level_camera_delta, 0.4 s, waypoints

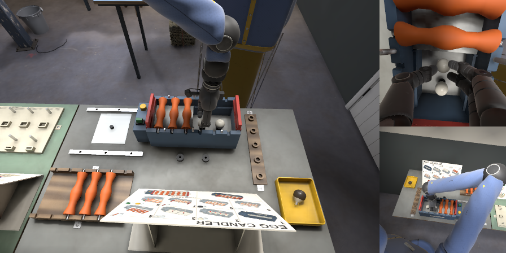R 44 669 486, -10 99 -3, 3 3 100, 22, tips 0 -23 177, 15 21 178, -15 22 178. Base. Camera 1570, -2 83 56, 100 2 0

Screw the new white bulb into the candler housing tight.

R508502500519406518501t500500500i500500500m500500500 B500500500
